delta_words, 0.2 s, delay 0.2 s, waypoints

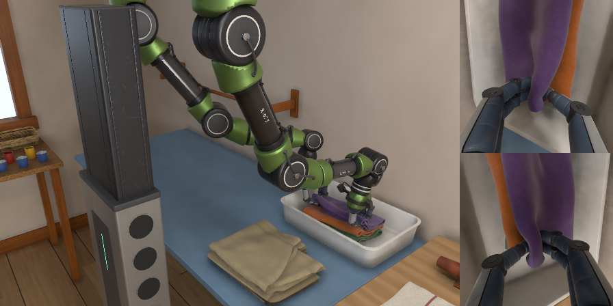R 418 731 1168, 25 90 35, 73 -41 54, 5, tips 0 -11 144, 12 11 146, -12 12 146. L 307 731 1319, 41 90 13, -73 41 -55, 8, tips 0 12 144, 12 -13 146, -12 -13 146. Base. Camera 811, -1 38 93, 100 3 0

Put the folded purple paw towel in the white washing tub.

R left 2 down 6 near 2 tipnear 1 tipleft 2 close 5t500510496i500491497m500491497 L left 2 down 6 near 2 tipnear 1 tipleft 2 close 8t500490495i500510496m500509496 B500500500
